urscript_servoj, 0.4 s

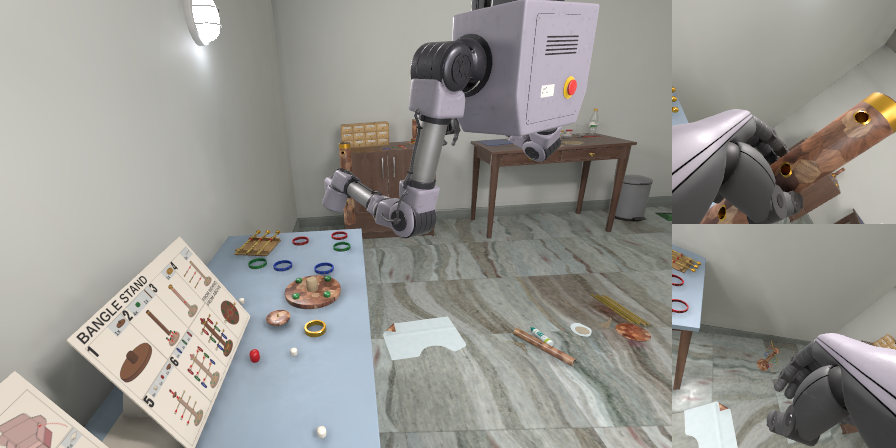R joints 17 33 117 40 -92 3, 516 -369 1103, 0 0 -100, 97 26 0, 23, tips 15 28 124, 22 65 126, 5 66 125, -11 40 66, -27 37 60. L joints 4 5 99 74 -38 25, 574 117 1035, 29 -96 -2, -96 -29 3, 33, tips 15 -22 124, 23 -70 125, 5 -71 125, -12 -43 56, -28 -40 51. Torso joints 564. Base. Camera -539 873 1380, 79 -49 -36, -55 -83 -7
servoj([0.2971, 0.5839, 2.0442, 0.7004, -1.6036, 0.0511]) # right
rq_move(194) # right
set_thumb([0.015, 0.028, 0.124]) # right
set_index([0.022, 0.065, 0.126]) # right
set_middle([0.005, 0.066, 0.125]) # right
set_ring([-0.011, 0.040, 0.066]) # right
set_little([-0.027, 0.037, 0.060]) # right
servoj([0.0725, 0.0853, 1.7229, 1.2923, -0.6648, 0.4378]) # left
rq_move(166) # left
set_thumb([0.015, -0.022, 0.124]) # left
set_index([0.023, -0.070, 0.125]) # left
set_middle([0.005, -0.071, 0.125]) # left
set_ring([-0.012, -0.043, 0.056]) # left
set_little([-0.028, -0.040, 0.051]) # left
set_torso([0.564])
set_base([0.000, 0.000, 0.0000])

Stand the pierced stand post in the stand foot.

servoj([0.2948, 0.5846, 2.0466, 0.6998, -1.6016, 0.0523]) # right
set_thumb([0.015, 0.027, 0.124]) # right
set_index([0.022, 0.066, 0.126]) # right
set_ring([-0.011, 0.040, 0.067]) # right
set_little([-0.027, 0.038, 0.060]) # right
servoj([0.0713, 0.0857, 1.7241, 1.2932, -0.6642, 0.4382]) # left
rq_move(205) # left
set_thumb([0.021, -0.064, 0.106]) # left
set_index([0.021, -0.047, 0.118]) # left
set_middle([0.005, -0.048, 0.115]) # left
set_ring([-0.012, -0.042, 0.056]) # left
set_little([-0.027, -0.040, 0.051]) # left
set_base([-0.047, 0.039, 0.2090])
